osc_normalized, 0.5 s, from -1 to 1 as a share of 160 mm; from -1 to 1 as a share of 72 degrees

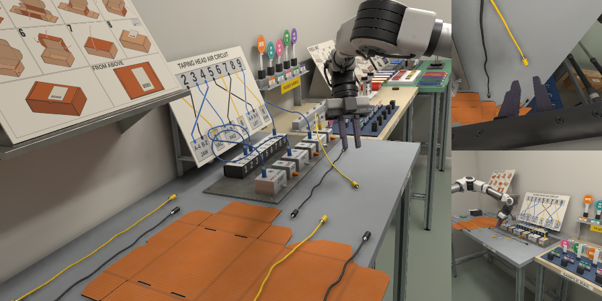R 681 -125 105, -24 43 -87, -88 -48 0, 22. Base. Camera 405 953 458, 50 -81 -30, -86 -50 -9

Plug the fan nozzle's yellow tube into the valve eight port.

[-0.066, 0.167, -0.129, -0.001, 0.000, 0.021, 0.60, 0.000, 0.000, 0.000]
